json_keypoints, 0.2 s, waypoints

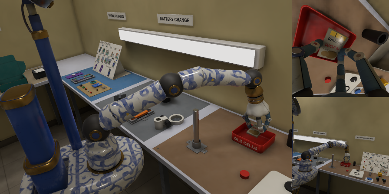R 743 -116 83, 21 -10 -97, 34 -92 17, 28, tips 0 -54 146, 5 4 147, -5 5 147. Base. Camera 106 -784 715, 19 87 -45, 96 -27 -12
{"arm": {"points": [717.2, -103.6, 199.7, 734.3, -93.5, 78.9, 750.8, -138.3, 87.2], "thumb": [0.0, -53.8, 145.8], "index": [4.6, 4.4, 147.0], "middle": [-4.7, 4.5, 146.8]}, "base": [0.0, 0.0, 0.000]}

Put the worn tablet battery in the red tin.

{"arm": {"points": [718.1, -102.9, 199.2, 731.4, -87.3, 77.2, 751.7, -143.0, 87.1], "thumb": [0.0, -27.1, 142.2], "index": [-24.4, -13.6, 121.5], "middle": [23.8, -13.5, 121.3]}, "base": [-0.1, 0.2, 0.000]}
